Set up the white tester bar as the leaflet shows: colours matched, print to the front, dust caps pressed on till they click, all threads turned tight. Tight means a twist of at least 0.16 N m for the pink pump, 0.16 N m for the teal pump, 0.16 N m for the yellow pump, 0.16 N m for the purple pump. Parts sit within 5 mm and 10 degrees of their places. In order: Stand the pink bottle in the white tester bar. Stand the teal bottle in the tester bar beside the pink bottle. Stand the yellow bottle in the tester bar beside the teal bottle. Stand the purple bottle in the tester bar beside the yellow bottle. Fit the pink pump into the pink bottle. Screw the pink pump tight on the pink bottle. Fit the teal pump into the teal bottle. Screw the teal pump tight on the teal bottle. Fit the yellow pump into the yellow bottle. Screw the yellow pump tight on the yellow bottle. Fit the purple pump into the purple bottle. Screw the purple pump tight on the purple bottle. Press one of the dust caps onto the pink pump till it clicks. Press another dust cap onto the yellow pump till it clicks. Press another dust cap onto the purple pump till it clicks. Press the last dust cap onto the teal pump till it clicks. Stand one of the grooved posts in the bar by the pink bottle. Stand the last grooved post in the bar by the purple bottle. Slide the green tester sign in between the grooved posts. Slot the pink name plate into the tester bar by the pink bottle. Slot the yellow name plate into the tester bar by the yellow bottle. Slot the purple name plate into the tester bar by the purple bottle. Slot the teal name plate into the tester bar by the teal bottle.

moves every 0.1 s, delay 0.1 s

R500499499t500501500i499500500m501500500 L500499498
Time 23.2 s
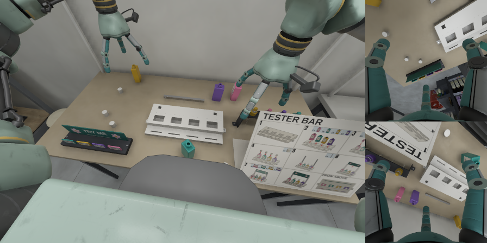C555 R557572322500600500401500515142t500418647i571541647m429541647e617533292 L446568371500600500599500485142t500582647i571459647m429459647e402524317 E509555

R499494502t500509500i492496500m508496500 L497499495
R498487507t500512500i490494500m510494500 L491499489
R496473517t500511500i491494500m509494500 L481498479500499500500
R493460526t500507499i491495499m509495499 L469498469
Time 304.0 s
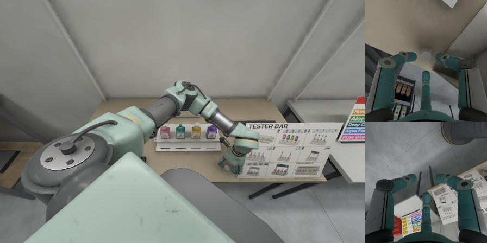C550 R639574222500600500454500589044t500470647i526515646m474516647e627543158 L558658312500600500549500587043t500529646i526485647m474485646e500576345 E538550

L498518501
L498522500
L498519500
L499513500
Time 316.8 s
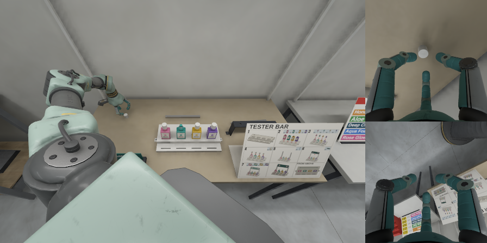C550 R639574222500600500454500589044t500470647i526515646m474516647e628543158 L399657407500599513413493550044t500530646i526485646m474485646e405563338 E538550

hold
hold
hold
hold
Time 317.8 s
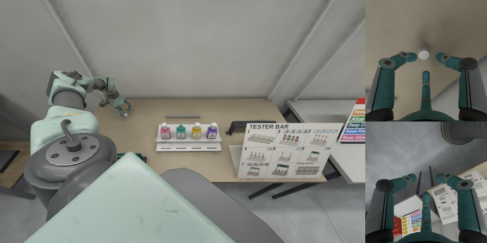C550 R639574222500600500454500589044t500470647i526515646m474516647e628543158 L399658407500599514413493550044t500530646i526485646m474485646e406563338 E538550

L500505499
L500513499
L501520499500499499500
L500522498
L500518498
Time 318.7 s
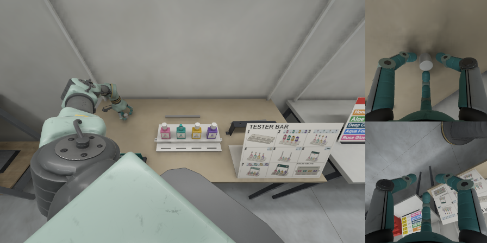C550 R639574222500600500454500589044t500470647i526515646m474516647e628543158 L399668407501599514413494549044t500530646i526485646m474485646e411572340 E538550

hold
Lt500497500i497502500m503502500
Li496502500m504502500
Lt500497500m504502500
Lt500497500i496502500m504502500
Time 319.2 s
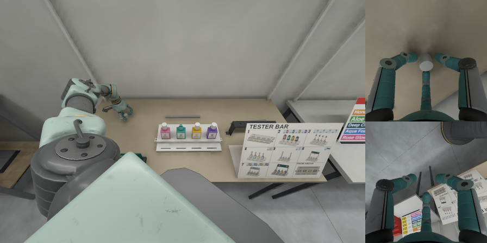C550 R639574222500600500454500589044t500470647i526515646m474516647e628543158 L399669407500599514413494549039t500528646i523486646m476486646e411572340 E538550

Lt500497500i496502500m504502500
Lt500497500i496502500m504502500
Lt500497501i496502500m504503500
Lt500497501i496502500m504503500
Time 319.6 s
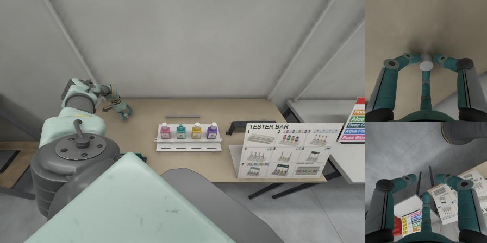C550 R639574222500600500454500589044t500470647i526515646m474516647e628543158 L399669407500599514413494549030t500525646i519489646m481488646e411572340 E538550

Lt500496500i496502500m504503500
Lt500495500i496503500m502501500
Lt500494498i493504497m507504497
Lt500489495i486508492m515508492
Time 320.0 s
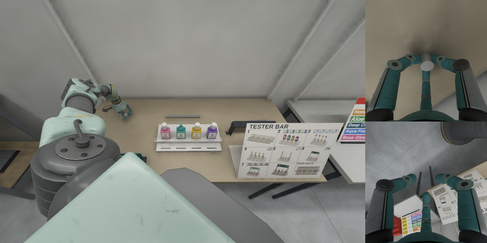C550 R639574222500600500454500589044t500470647i526515646m474516647e628543158 L399668407500599514413493549024t500521647i516490647m483490647e411571340 E538550

L500498499t500484492i480512487m521512487
L500493499i481511488
L500485499m519512488
L499471499i482511489m518513488
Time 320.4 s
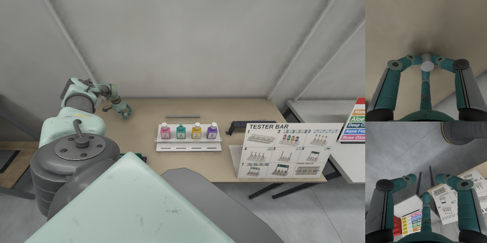C550 R639574222500600500454500589044t500470647i526515646m474516647e628543158 L399667407500599514413494549021t500520646i514491646m485490646e411571340 E538550

L499457498
L501443498
L502437497
L505440496
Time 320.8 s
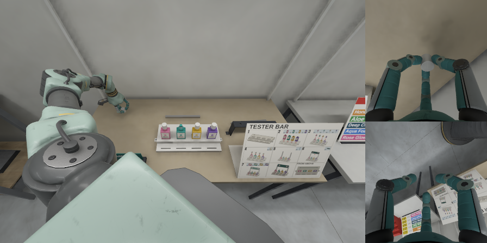C550 R639574221500600500454500589044t500470647i526515646m474516647e628543158 L399651407500599514413493549020t500520646i514491646m485490646e403561337 E538550

L508448494
L513456493
L517462491
L521467489m517513489
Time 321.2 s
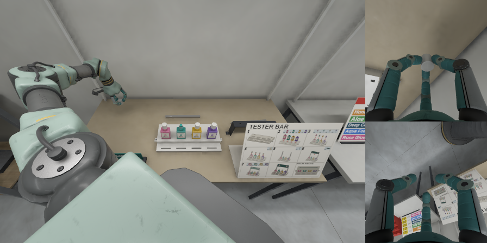C550 R639574222500600500454500589044t500470647i526515646m474516647e628543158 L403633405500599514413493549020t500520646i514491646m485491646e395554330 E538550

L524472487
L528477485
L532481483
L538486481
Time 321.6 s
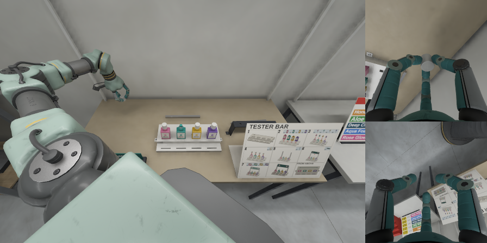C550 R639574222500600500454500589044t500470647i526515646m474516647e628543158 L412623400500599514413493549020t500520647i514491646m485491646e391553326 E538550

L543490478
L552494473
L559496469
L565498467
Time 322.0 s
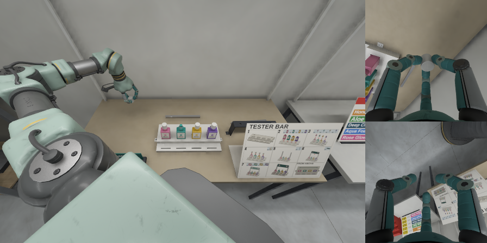C550 R639574222500600500454500589044t500470647i526515646m474516647e628543158 L429620392500599514413493549020t500521647i514491646m485491646e390552325 E538550

L567498466
L567499466
Re500500501 L567499466e527497527
L567499466t500484492i483510489m516514489e532496530
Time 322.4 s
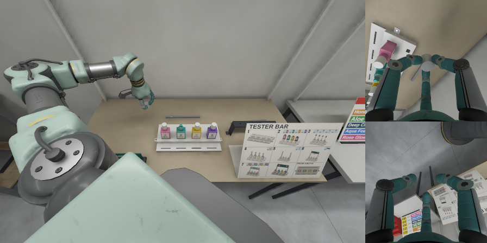C550 R639574222500600500454500589044t500470647i526515646m474516647e628543158 L454620380500599515413493549020t500521647i514491646m485491646e395552330 E538550

L567498467e540495532
L567499466e546497533
L566499467e552498533
L561499468e552498530
